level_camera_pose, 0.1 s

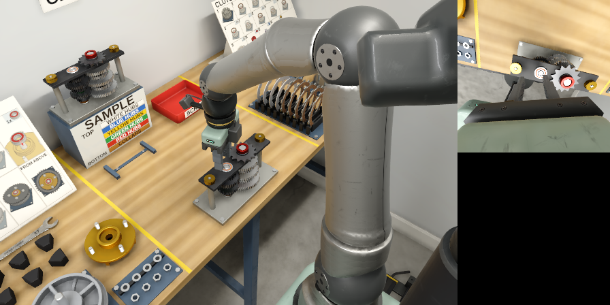R -37 651 647, 0 100 0, 38 0 92, 37. Base. Camera 816, -2 70 72, 100 3 0
R491663412500600500538500592037 B500500500

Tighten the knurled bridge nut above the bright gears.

R499662421500600500530500595037
